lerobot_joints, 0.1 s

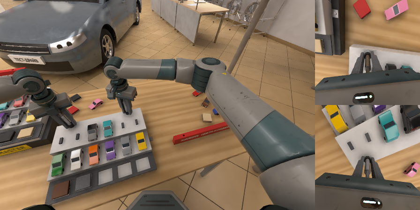R joints 85 -5 -90 82 85 -89 -78, 550 164 83, 0 0 -100, 27 96 0, 25. L joints 82 76 -88 121 85 -86 79, 469 434 83, 0 0 -100, 55 -83 0, 25. Torso joints 676. Base. Head 0 48. Camera 136 3 599, 67 0 -75, 0 -100 0
{"right_j1.pos": 84.8, "right_j2.pos": -4.7, "right_j3.pos": -90.4, "right_j4.pos": 81.8, "right_j5.pos": 84.7, "right_j6.pos": -89.2, "right_j7.pos": -77.8, "right_grip.pos": 19, "left_j1.pos": 81.8, "left_j2.pos": 76.0, "left_j3.pos": -88.2, "left_j4.pos": 121.1, "left_j5.pos": 84.9, "left_j6.pos": -85.5, "left_j7.pos": 78.7, "left_grip.pos": 19, "t1.pos": 675.6, "forward.pos": 0.0, "left.pos": 0.0, "turn_left.pos": 0.0, "pan.pos": 0.0, "tilt.pos": 48.0}

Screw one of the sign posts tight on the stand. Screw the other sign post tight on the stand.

{"right_j1.pos": 84.3, "right_j2.pos": -4.9, "right_j3.pos": -89.6, "right_j4.pos": 81.7, "right_j5.pos": 84.2, "right_j6.pos": -90.1, "right_j7.pos": -40.8, "right_grip.pos": 0, "left_j1.pos": 81.6, "left_j2.pos": 76.4, "left_j3.pos": -87.9, "left_j4.pos": 121.4, "left_j5.pos": 85.1, "left_j6.pos": -85.7, "left_j7.pos": 41.3, "left_grip.pos": 0, "t1.pos": 674.2, "forward.pos": -0.1, "left.pos": 0.0, "turn_left.pos": 0.0, "pan.pos": -0.1, "tilt.pos": 48.0}
